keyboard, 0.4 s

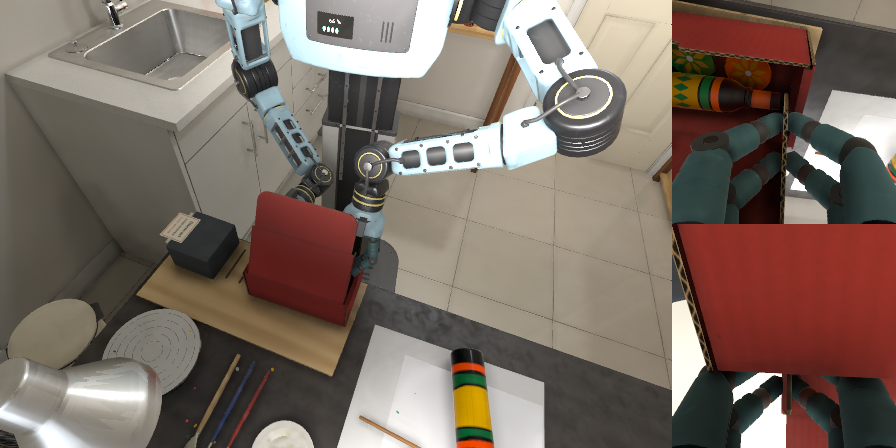R -126 651 496, -48 -1 -88, 88 -6 -47, 0, tips 18 -5 131, 19 9 131, -19 7 131, -19 -7 130. L 59 639 434, -14 92 -36, 97 6 -23, 0, tips 19 8 130, 19 -6 129, -19 -7 130, -19 7 130. Base. Camera 785, 3 76 64, 100 -4 0

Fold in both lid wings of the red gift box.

L> d1 r9 w4 thumb 1 9 3 index 0 -13 6 middle 0 -13 6 ring 0 15 6
